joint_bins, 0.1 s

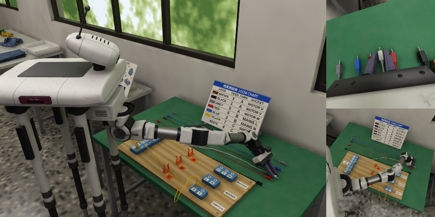R joints 4 86 -117 48 -124 68 101, 995 106 23, 55 -45 -71, -64 -77 -1, 21. Torso joints 674. Base. Camera 608 -1119 1080, -13 87 -48, 99 12 -5

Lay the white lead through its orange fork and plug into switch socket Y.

127 128 128 127 128 128 128 48 128 128 128 128
